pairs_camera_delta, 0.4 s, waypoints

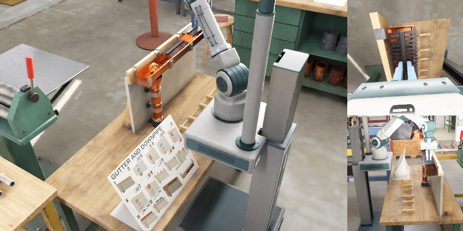R 118 -491 1844, 2 77 64, 85 33 -42, 11. Base. Camera 1211, -4 -77 -64

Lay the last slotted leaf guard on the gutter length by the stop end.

position x=-2 y=+2 z=+2 rotation rx=+0.5 ry=-0.5 rz=+0.5 grip=-11 | base forward=+0 left=+0 turn_left=+0.0
